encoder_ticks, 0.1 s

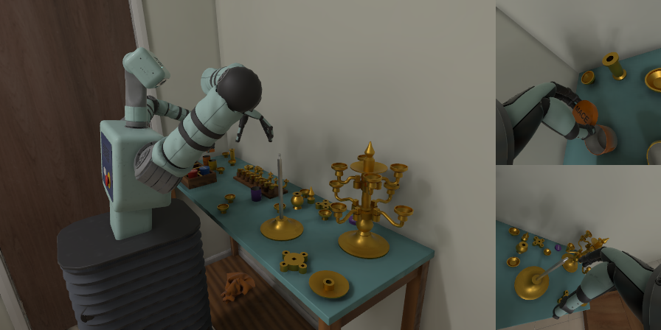R joints -35 139 87 130 145 -125 155, 359 -195 335, 0 -1 -100, 82 -57 1, 81, tips 13 -10 103, 18 89 104, 3 90 105. L joints 92 89 -110 75 97 -49 71, 540 595 83, -7 -6 -100, -72 -69 10, 42, tips 13 -12 104, 18 -67 105, 3 -66 105. Torso joints 206. Base. Camera -121 -992 580, 46 82 -33, 86 -51 -6
1650,3627,3042,3522,3694,631,3814,81,13,-10,103,18,89,104,3,90,105,3094,3064,795,2896,3151,1493,2860,42,13,-12,104,18,-67,105,3,-66,105,206,0,0,2048

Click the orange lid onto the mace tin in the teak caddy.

1649,3627,3042,3521,3692,631,3813,81,13,-10,103,18,89,104,3,90,105,3089,3106,815,2920,3224,1483,2738,27,14,-34,100,17,-52,103,3,-57,103,206,0,0,2048
